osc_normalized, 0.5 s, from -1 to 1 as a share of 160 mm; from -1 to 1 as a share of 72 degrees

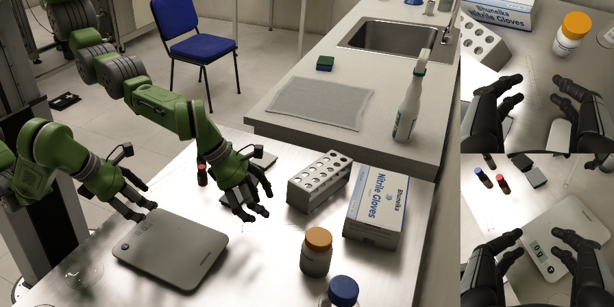R 558 -131 105, 31 49 -82, 83 -55 -1, 46, tips 18 -31 147, 18 31 147, -18 32 146, -18 -31 146. L 787 -3 87, 55 16 -82, 28 -96 0, 47, tips 18 32 147, 18 -31 147, -18 -31 147, -18 31 147. Camera 1051 -605 695, -40 71 -58, 88 48 -2

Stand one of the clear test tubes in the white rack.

[0.000, 0.000, 0.000, 0.000, 0.000, 0.000, 0.27, 0.000, 0.000, 0.000, 0.000, 0.000, 0.000, 0.000, 0.000, 0.000, 0.000, 0.000, 0.000, 0.010, 0.012, -0.193, -0.006, -0.003, -0.014, 0.58, 0.000, -0.083, 0.000, 0.000, 0.079, -0.004, 0.000, 0.079, -0.004, 0.000, -0.079, -0.004]
